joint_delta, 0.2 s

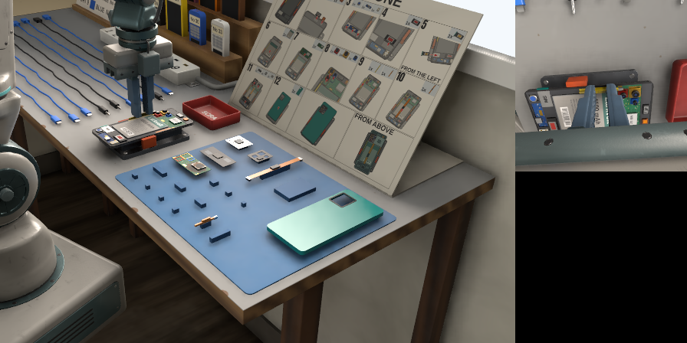R joints 11 4 19 127 -1 49 116, 410 47 43, 0 1 -100, 95 -30 0, 13. Torso joints 389. Camera -329 -668 509, 73 46 -50, 55 -84 3

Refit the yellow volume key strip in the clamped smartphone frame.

R498504500503493492509487
